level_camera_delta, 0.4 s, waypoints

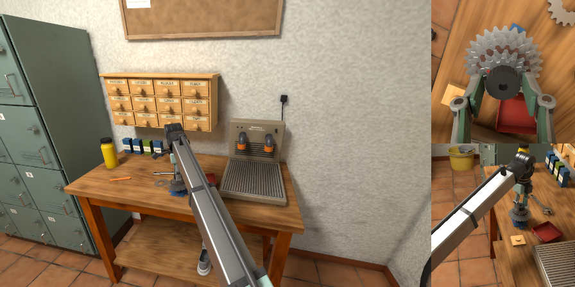R -185 500 745, 0 100 0, -32 0 95, 46. Base. Camera 606, 0 41 91, 100 0 0

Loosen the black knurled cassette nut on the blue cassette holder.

R500500500500621500500 B499500500
